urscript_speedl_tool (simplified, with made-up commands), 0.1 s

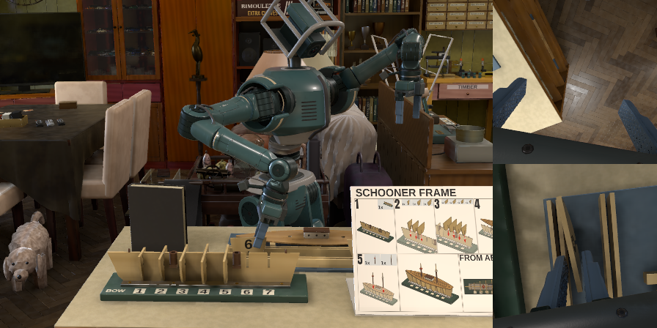R 20 600 1510, -33 94 -1, -5 0 100, 18. L 518 350 1942, 0 100 0, 64 0 77, 110. Base. Camera 667, 0 25 97, 100 2 0

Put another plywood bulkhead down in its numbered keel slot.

right: speedl(in_tool([0.000, 0.000, 0.000, 0.00, 0.00, 0.00]), a=5)
right: rq_move(255)
left: speedl(in_tool([0.000, 0.000, 0.000, 0.00, 0.00, 0.00]), a=5)
left: rq_move(0)
set_base([0.000, 0.000, 0.00])
